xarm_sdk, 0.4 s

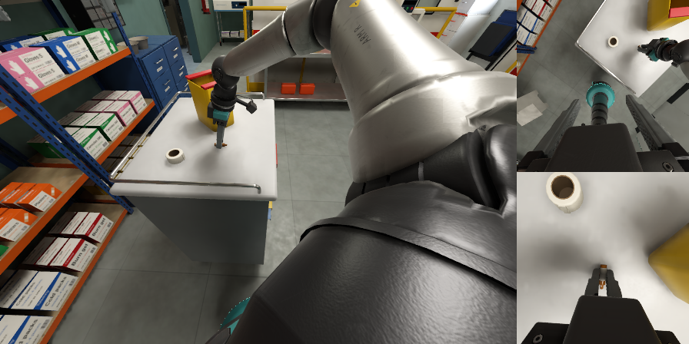R 500 -270 929, 16 17 -97, 70 -71 0, 11. L 396 -65 1288, 0 0 -100, 0 -100 0, 80. Camera 68 -53 1304, 49 -45 -75, -67 -74 0
right.set_servo_cartesian([500.4, -269.6, 928.7, -179.7, -13.5, 44.6])
right.set_gripper_position(115)
left.set_servo_cartesian([395.9, -65.4, 1288.1, 179.9, -0.1, 0.1])
left.set_gripper_position(850)

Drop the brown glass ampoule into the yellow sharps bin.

right.set_servo_cartesian([501.0, -270.4, 971.2, -180.3, -13.5, 44.7])
right.set_gripper_position(81)
